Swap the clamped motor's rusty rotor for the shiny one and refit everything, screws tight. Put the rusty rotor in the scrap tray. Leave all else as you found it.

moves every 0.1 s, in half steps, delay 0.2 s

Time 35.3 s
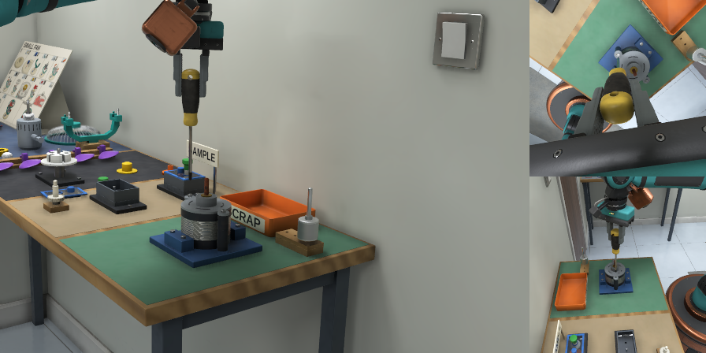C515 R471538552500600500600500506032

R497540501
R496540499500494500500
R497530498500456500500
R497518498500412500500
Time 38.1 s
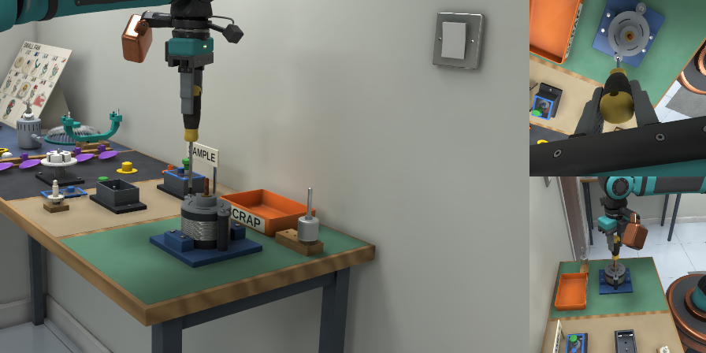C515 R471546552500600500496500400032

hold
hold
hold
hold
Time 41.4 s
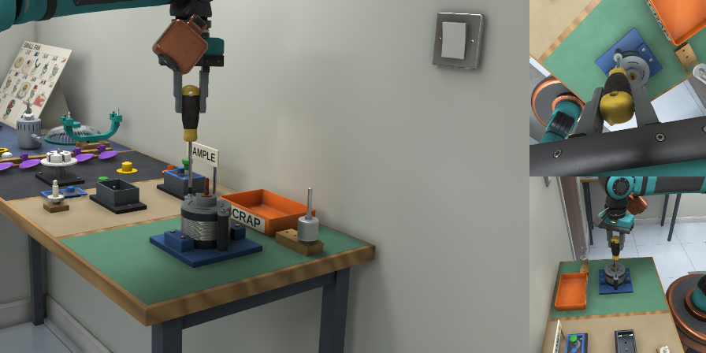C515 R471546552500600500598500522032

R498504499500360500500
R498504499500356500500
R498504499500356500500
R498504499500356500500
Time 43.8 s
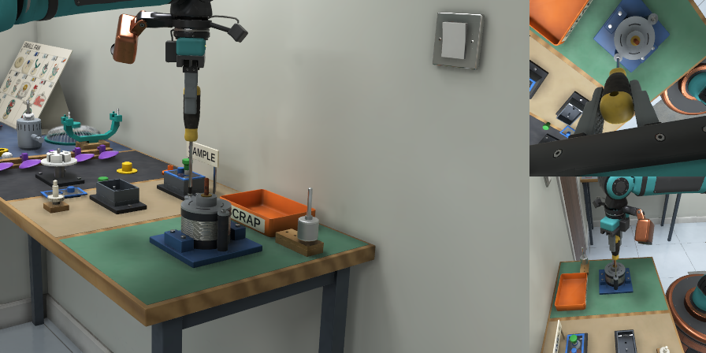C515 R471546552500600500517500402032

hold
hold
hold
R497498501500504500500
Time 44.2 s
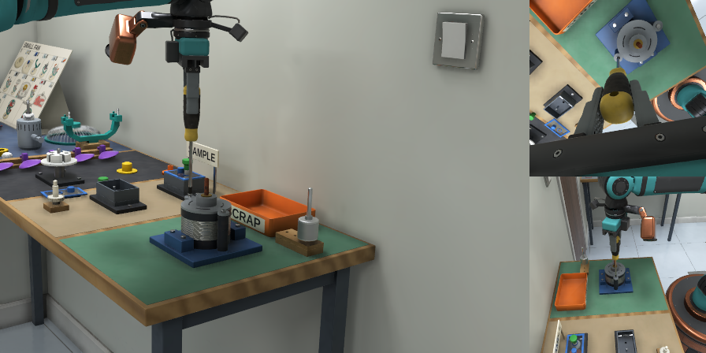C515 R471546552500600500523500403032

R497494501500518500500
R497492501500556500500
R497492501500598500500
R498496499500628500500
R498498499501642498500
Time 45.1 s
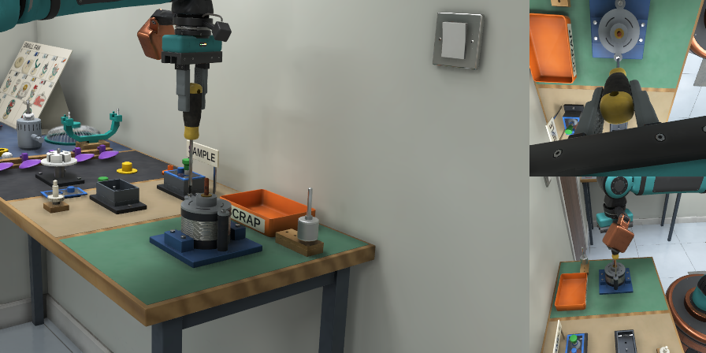C515 R472545552500600499426500433032

R497498498501646498500
R497498498500646500500
R497498498500646500500
R498500496500646500500
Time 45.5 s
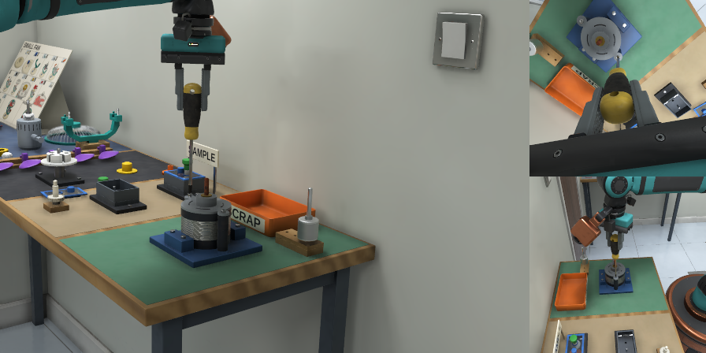C515 R472545552500600500401500510032

R498500496498646499500
R497500498498648499500
R497500498498648499500
R494500498500646500500
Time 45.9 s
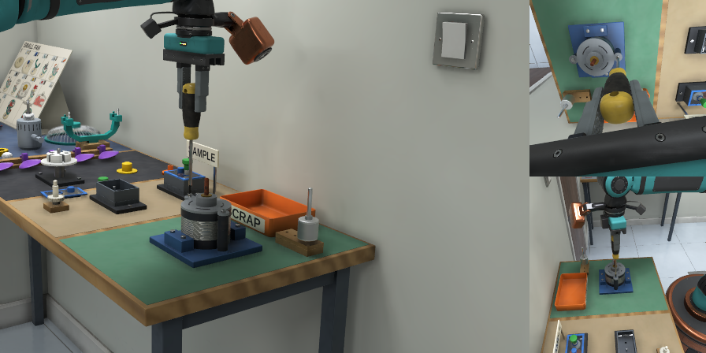C515 R472545552500600500441500581032

R494498498500646500500
R494498498500644500500
R496498499498642499500
R496500499498640499500
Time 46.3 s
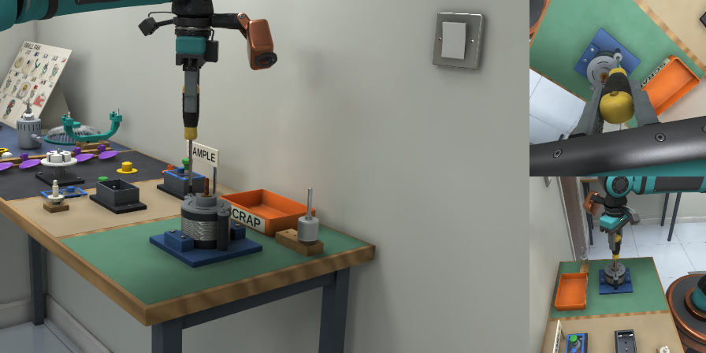C515 R472545552500600501521499598032

R494500501500640500500
R494502501500640500500
R494506501500638500500
R496508499499584502500
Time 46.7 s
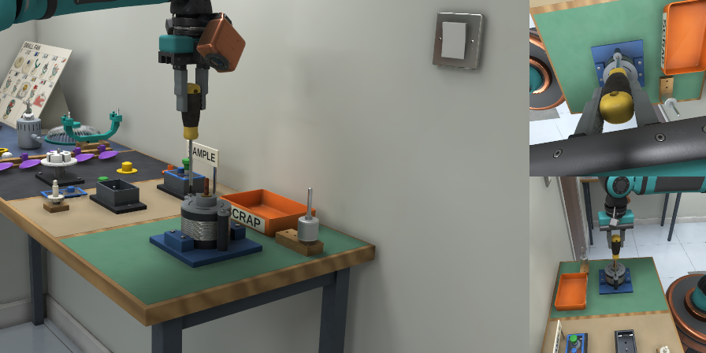C515 R471545552501600500585499553032

R497506498499498502500
R498502499500418500500
R498502499500374500500
R498502499500360500500
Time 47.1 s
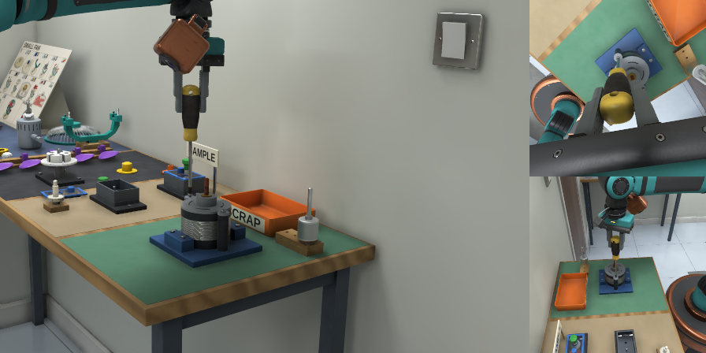C515 R471546552500600500593500536032

R498502499500358500500
R498502499500358500500
R498502499501358498500
R498502499501358498500
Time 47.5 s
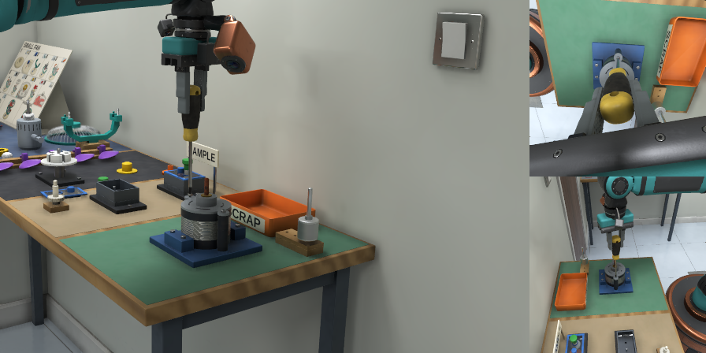C515 R472546552500600500540500592032

R498502499501358498500
R499502502501358498500
R499502502500358500500
R499502502500358500500
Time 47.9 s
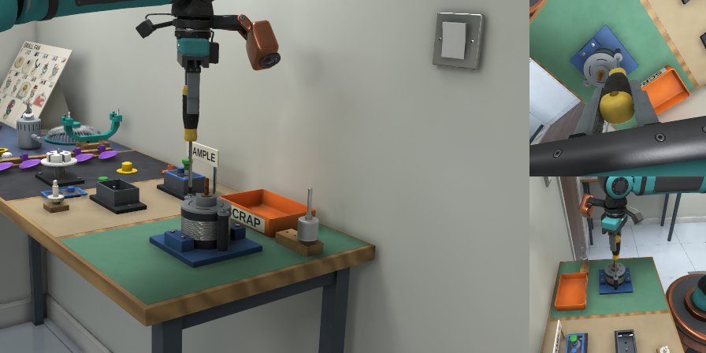C515 R472546552500600500461500592032

R497502501501358498500
R497502501501358498500
R496502502501358498500
R496502502500358500500
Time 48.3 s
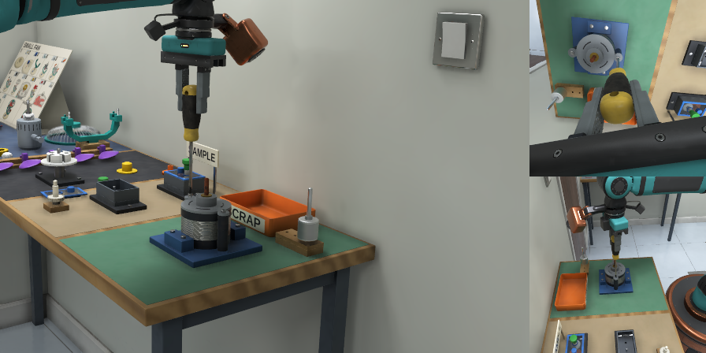C515 R472546552500600500407500536032

R496502502500358500500
R497502501500358500500
R497502501500358500500
R496502499500358500500
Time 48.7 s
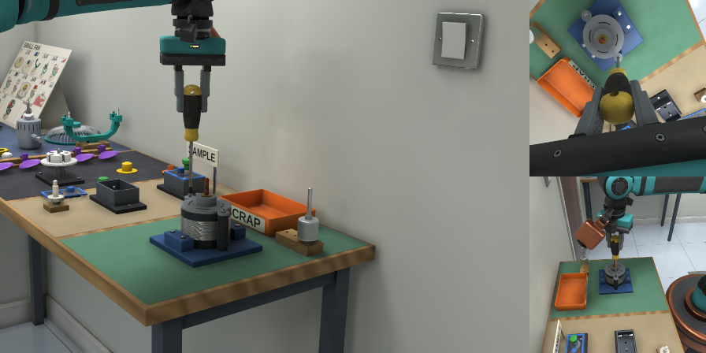C515 R472546552500600500410500457032

R494502501500358500500
R494502501500358500500
R496502499500358500500
R496502499500380500500
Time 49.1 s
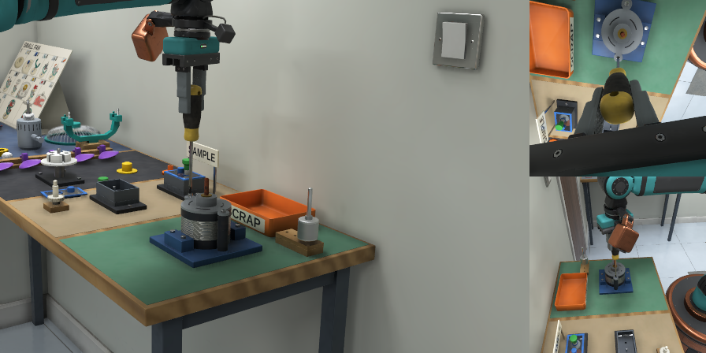C515 R471546552500600500469500405032

R496502499500422500500
R496502499500464500500
hold
hold
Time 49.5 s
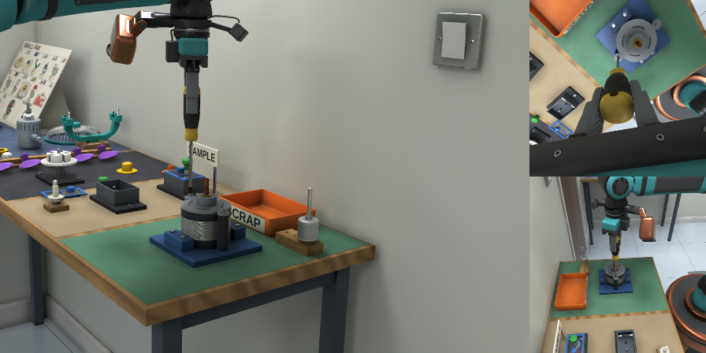C515 R471546552500600500522500403032

hold
R497486501
R498468499500508500500
R501454496500532500500
R504450491500562500500
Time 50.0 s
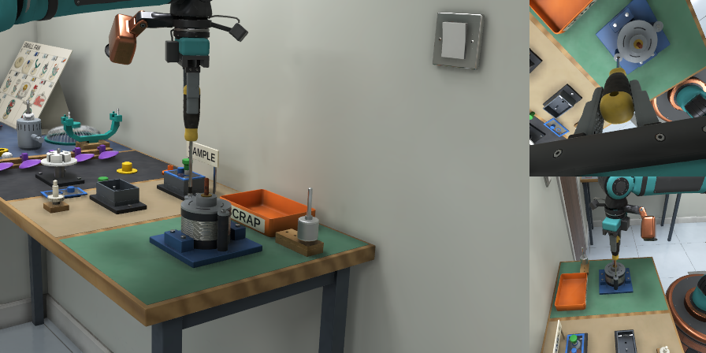C515 R471545552500600500523500403032

R507458486500598500500
R511466481500622500500
R513474477500638500500
R513474477501644498500
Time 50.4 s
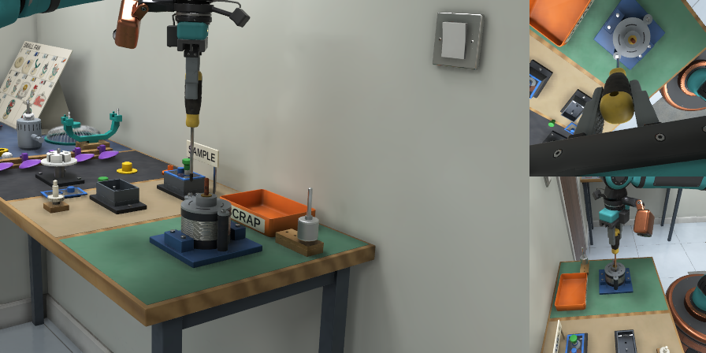C515 R472537551500600500487500401032

R513476477501646498500
R512476479501646498500
R513476477501646498500
R514478478500646500500
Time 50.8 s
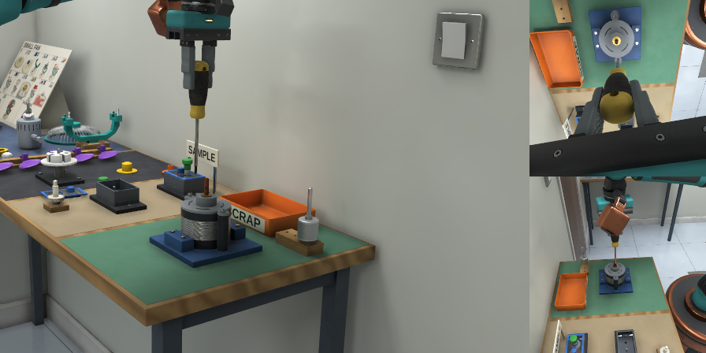C515 R475533547500600500419500442032

R514480478500646500500
R514484478500646500500
R513490477498646499500
R513496477498646499500
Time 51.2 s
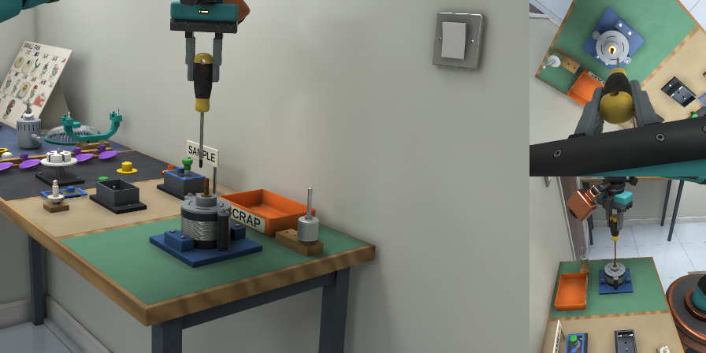C515 R478530544499600500402499521032

R513502477498646499500
R512508479498646499500
R513514477498646499500
R513518477498646499500
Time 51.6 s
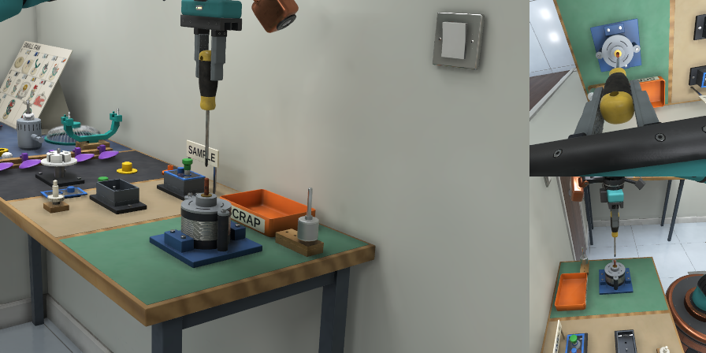C515 R481529540500600500450499587032

R514520478500646500500
R514520478500644500500
R513520480500644500500
R513520477500646500500
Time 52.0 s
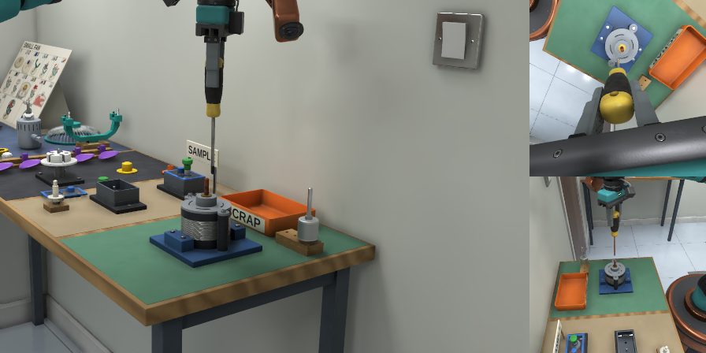C515 R483532537500600500531500595032

R513520477500646500500
R513520477500642500500
R509518482499622502500
R507514486499596502500
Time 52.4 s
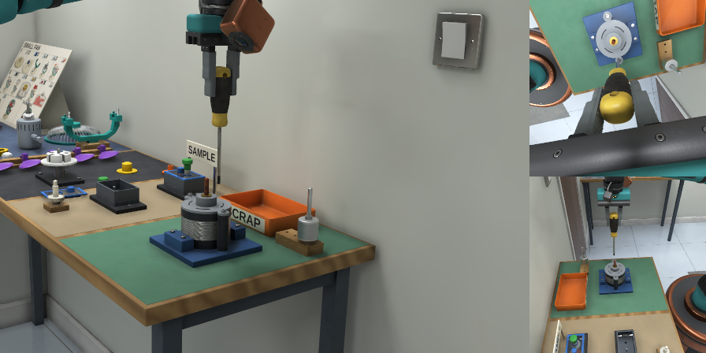C515 R486536533500600501591499541032

R503508492499558502500
R501504496
hold
hold
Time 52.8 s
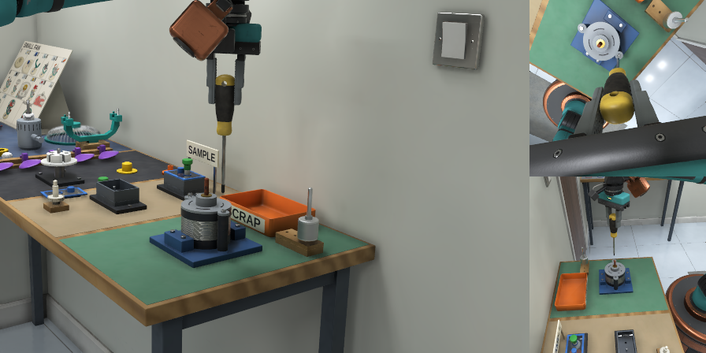C515 R488538531500600500600500490032

hold
R498514499
R498528499
R498540499
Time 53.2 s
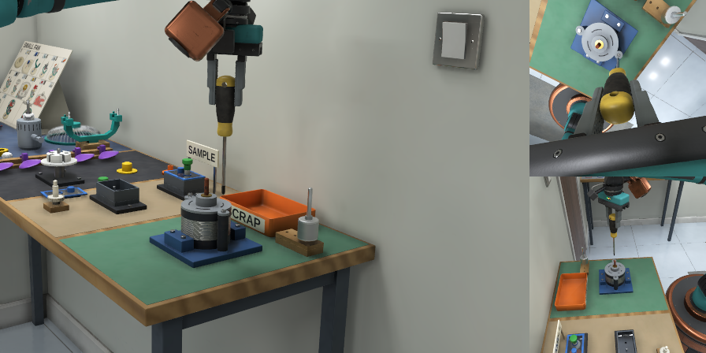C515 R488539531500600500599500489032

R496540499498494499500
R496532499498456499500
R496520499500412500500
R498508499500378500500
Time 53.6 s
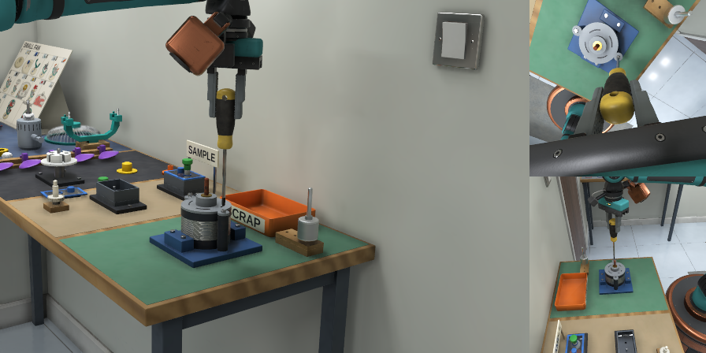C515 R488545531500600500600500490032

R497502498500364500500
R498502499500360500500
R498502499500358500500
R498502499500358500500
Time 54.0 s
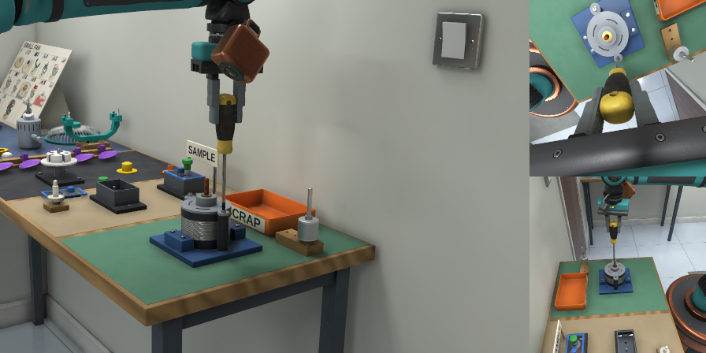C515 R488546531500600500579500562032

R498500499500358500500
R498500499501360498500
R498500499501360498500
R498500499501360498500
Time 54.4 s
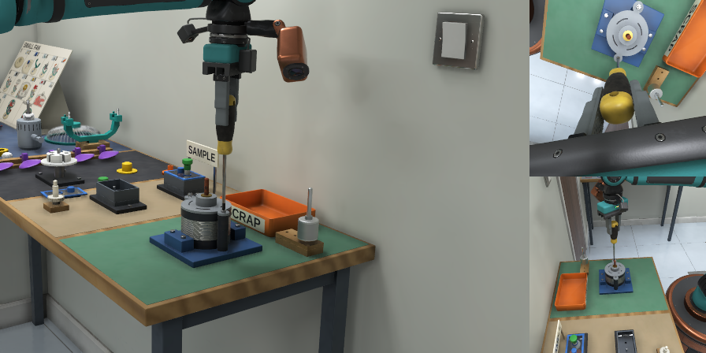C515 R488546531500600499510501600032

R498500499501358498500
R497500501500358500500
R497500501500358500500
R497500501500358500500
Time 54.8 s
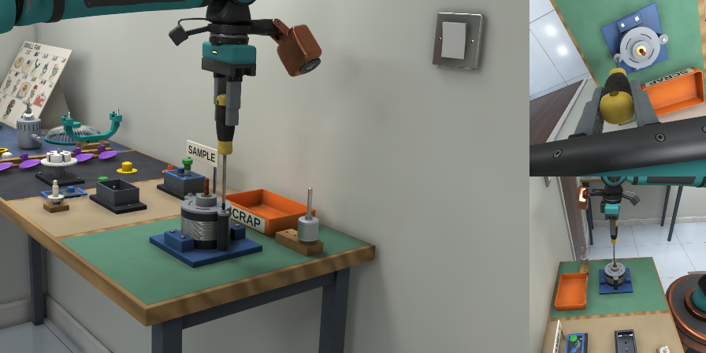C515 R488546531500600500435500576032

R497500501500358500500
R497500501502360501500
R497500501502360501500
R497500501500360500500
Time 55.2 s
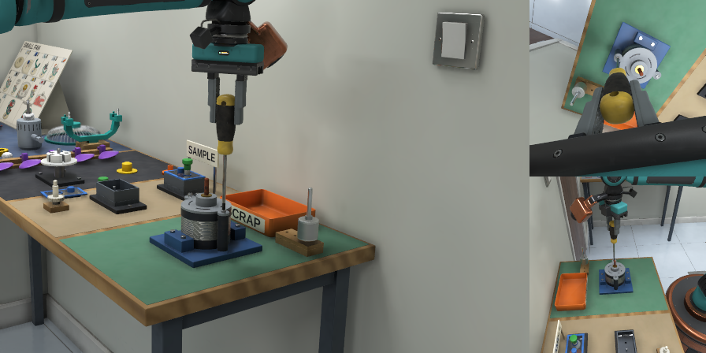C515 R488546531500600499400500505032

R497500501500358500500
R496500499500358500500
R496500499500358500500
R496500499500360500500
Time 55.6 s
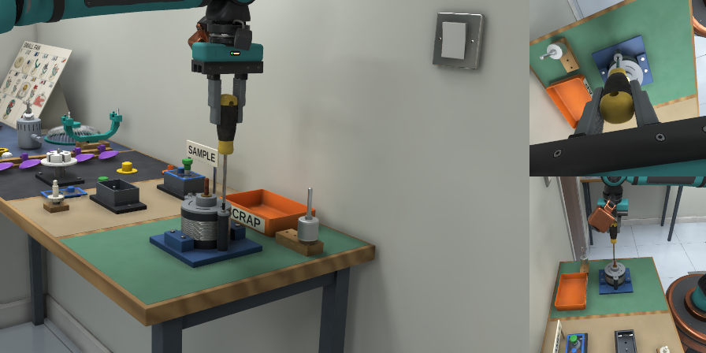C515 R488546531500600500427500431032

R496500499500362500500
R497500501500396500500
R497500501500438500500
hold
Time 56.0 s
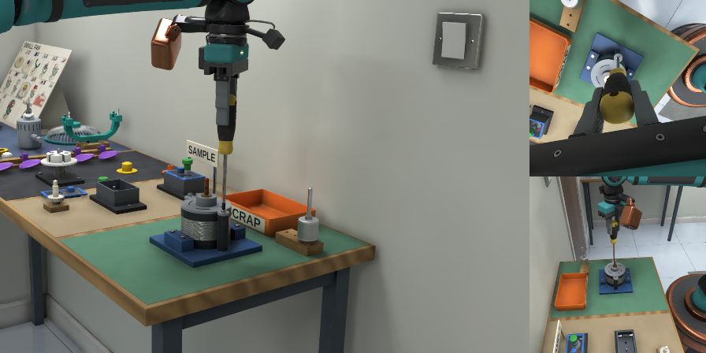C515 R488546531500600500495500400032

hold
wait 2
R497496501500506500500
R497494501500518500500
R497492501500558500500
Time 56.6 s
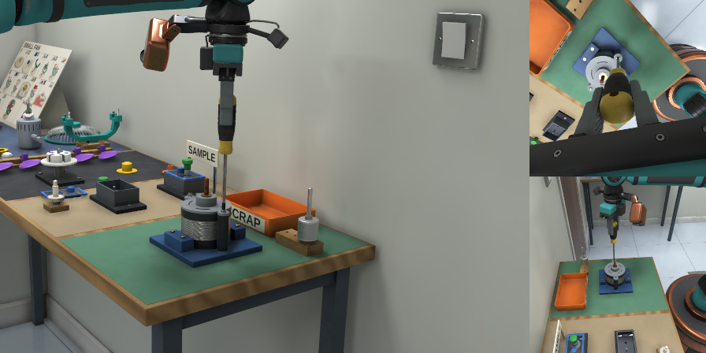C515 R488546531500600500506500400032

R497494498501598498500
R497496498501630498500
R498500499501642498500
R498500499503644499500
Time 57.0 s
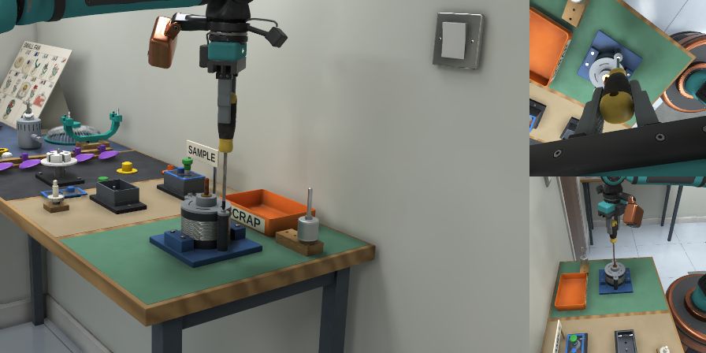C515 R488545531500600499471499404032

R498500499503646499500
R497498498501646498500
R497498498500646500500
R497498498500646500500
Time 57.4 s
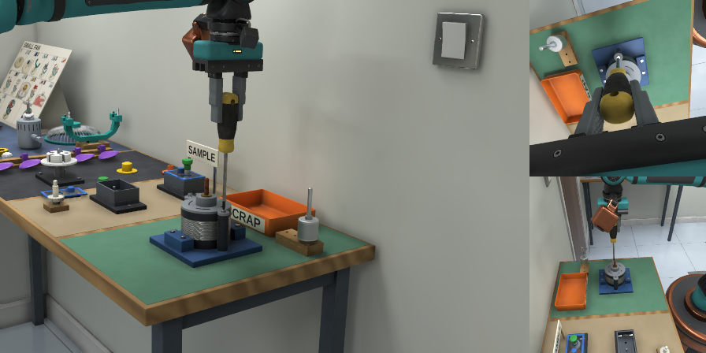C515 R489545531500600500410500456032

R497500498500646500500
R497500498501646498500
R497500498500646500500
R496498499500646500500
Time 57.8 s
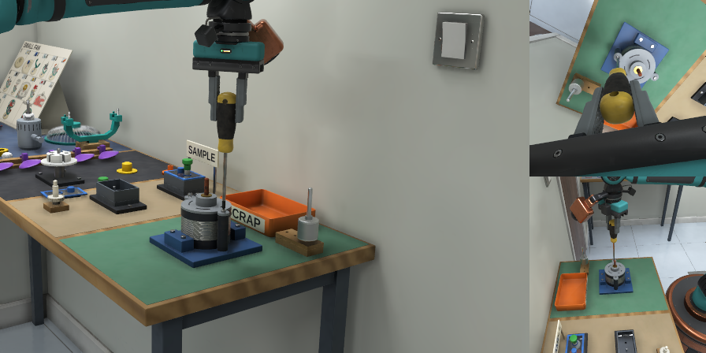C515 R489545531500600500407499538032

R496498499500648500500
R496498499498648499500
R494498498498646499500
R494498498498646499500
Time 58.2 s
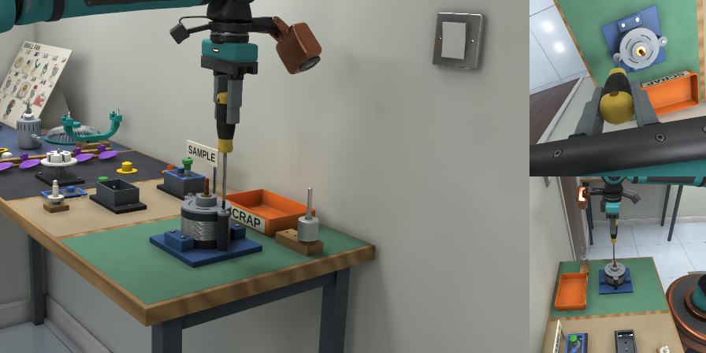C515 R489545531500600501466499594032

R496500499500646500500
R496500499500646500500
R496500499500646500500
R496498499500646500500
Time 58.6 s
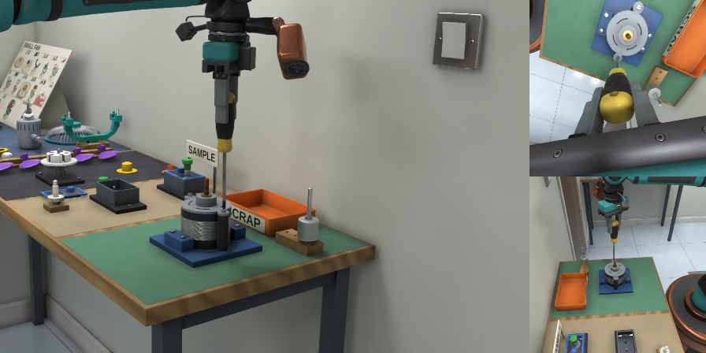C515 R488545531500600500547499588032

R496502499500644500500
R497506501502636501500
R497508501501568503500
R498504499499482502500
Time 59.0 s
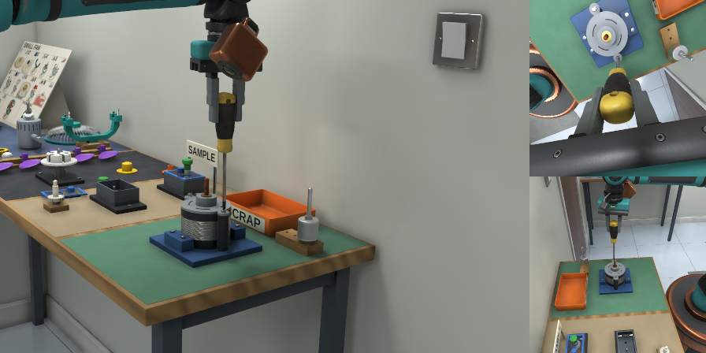C515 R488546531501600500597499525032

R498502499500406500500
R498502499500370500500
R497502498500358500500
R497502501498356499500
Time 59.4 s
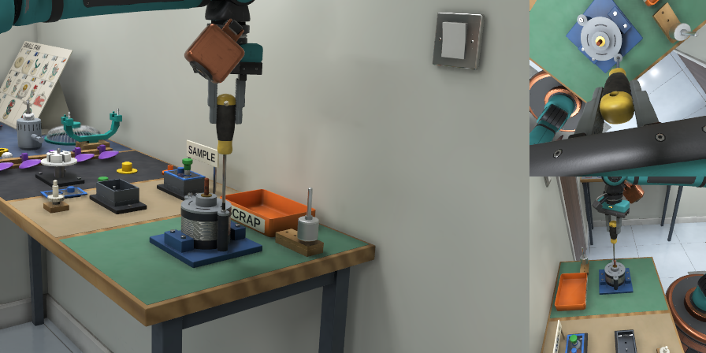C515 R488546531500600500595500531032

R497502501499356497500
R497502501501356498500
R498502499501356498500
R498502499500356500500
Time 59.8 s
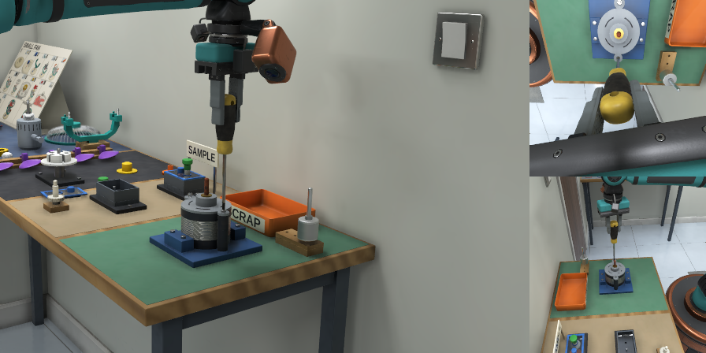C515 R488546531500600500543500590032

R498502499501356498500
R497502501501356498500
R497502501501358498500
R497502501500358500500
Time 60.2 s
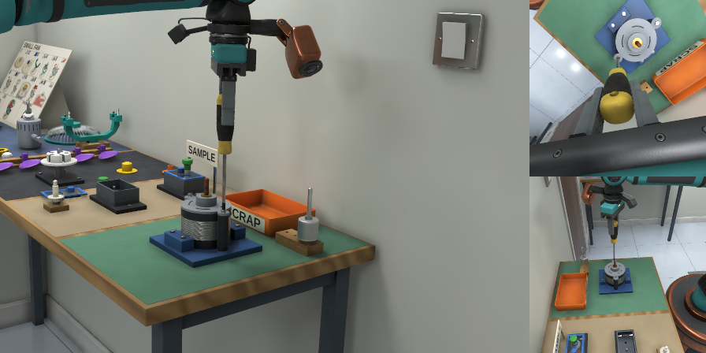C515 R488546531500600500465500594032

R499502502500356500500
R499502502500356500500
R497502501500356500500
R497502501500356500500
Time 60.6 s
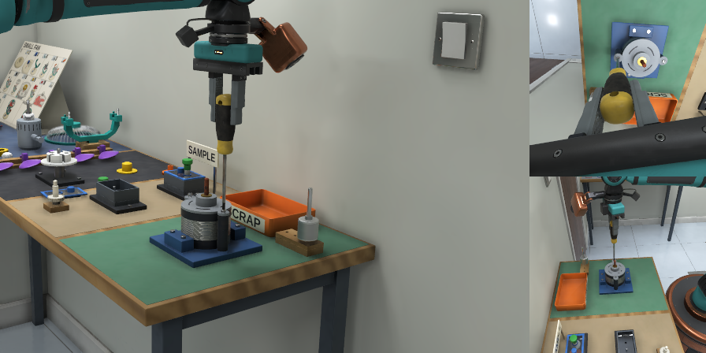C515 R488546531500600499408500539032

R497502501502356501500
R497502501502356501500
R497502501502358501500
R497502501500358500500
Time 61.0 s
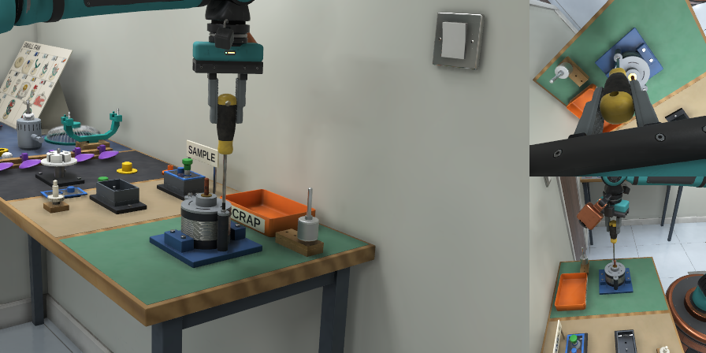C515 R488546531500600500408500460032

R496502499500356500500
R496502499500356500500
R496502499500384500500
R497502501500428500500
